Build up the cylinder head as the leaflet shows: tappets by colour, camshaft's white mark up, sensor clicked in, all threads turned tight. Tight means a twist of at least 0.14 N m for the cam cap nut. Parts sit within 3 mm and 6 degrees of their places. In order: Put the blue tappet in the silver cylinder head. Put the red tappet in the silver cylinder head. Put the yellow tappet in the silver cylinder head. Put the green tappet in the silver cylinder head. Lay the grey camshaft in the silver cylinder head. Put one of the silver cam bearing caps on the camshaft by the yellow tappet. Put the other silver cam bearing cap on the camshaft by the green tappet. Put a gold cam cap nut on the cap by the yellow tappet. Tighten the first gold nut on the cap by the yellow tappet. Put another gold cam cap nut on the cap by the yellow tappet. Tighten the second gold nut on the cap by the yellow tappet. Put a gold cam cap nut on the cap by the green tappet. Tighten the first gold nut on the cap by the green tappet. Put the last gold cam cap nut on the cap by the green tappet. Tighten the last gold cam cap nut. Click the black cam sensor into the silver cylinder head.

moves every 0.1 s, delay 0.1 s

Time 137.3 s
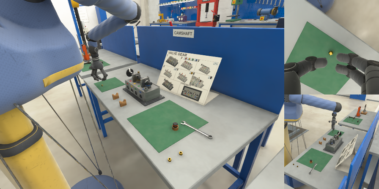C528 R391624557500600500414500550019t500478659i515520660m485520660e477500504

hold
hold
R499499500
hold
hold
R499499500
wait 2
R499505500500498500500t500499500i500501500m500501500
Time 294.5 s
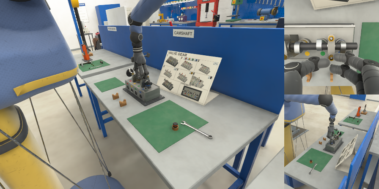C528 R481599489500600500539500408002t500485659i515513660m485506657e548457425

R500499503501550500500t500508496i500492496m500499500e505515492
R500499503500550500500
R500500502500550500500
R501500502500550500500e504515494
R501500502500550500500
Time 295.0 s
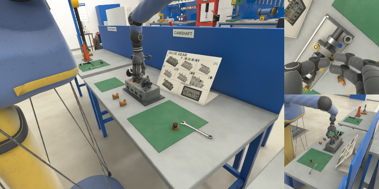C528 R482599491500600500451500413001t500485659i515513661m485505657e550466422

R502500501500550499500
R502500501500550499500e503514494
R502500500500550500500
R502500500501550500500
R502500499501549500500e502514493
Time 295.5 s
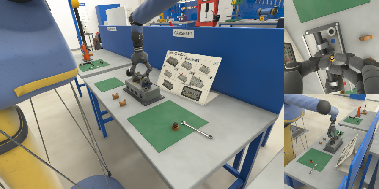C528 R483599492500600500400500495001t500486659i515514661m485505657e551474419

R502500499500550500500
R501500499500550500500i500489495
R501499498500550500500
R501499498500550499500e502513493
R500500498500550499500
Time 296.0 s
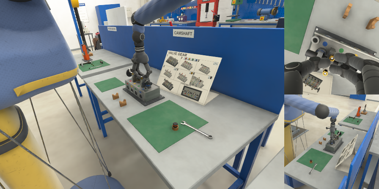C528 R485599491499600500435500576001t500486659i515514661m485505657e553481415

R500500498500549500500e502510493
R500500497500550500500t500505497i500492496
R499500497500550500500t500502499i500498499
R499499497500550499500t500499500i500501500m500501500
R499499498500537499500t500498500i500503500m500502500e501509495
